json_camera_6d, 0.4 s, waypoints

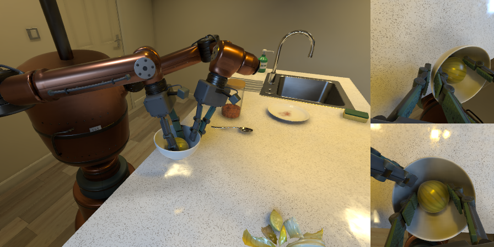R -24 60 634, 30 84 45, -18 51 -84, 69. L 37 39 660, -31 89 35, -82 -7 -57, 10. Camera 496, 0 -85 -52
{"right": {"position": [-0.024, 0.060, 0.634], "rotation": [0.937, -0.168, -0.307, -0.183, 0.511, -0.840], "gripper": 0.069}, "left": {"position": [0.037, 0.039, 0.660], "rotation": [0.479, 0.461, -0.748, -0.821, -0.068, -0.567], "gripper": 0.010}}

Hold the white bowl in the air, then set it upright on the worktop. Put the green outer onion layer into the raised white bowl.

{"right": {"position": [-0.024, 0.060, 0.635], "rotation": [0.937, -0.169, -0.307, -0.183, 0.511, -0.840], "gripper": 0.077}, "left": {"position": [0.036, 0.038, 0.659], "rotation": [0.490, 0.458, -0.742, -0.813, -0.069, -0.579], "gripper": 0.000}}
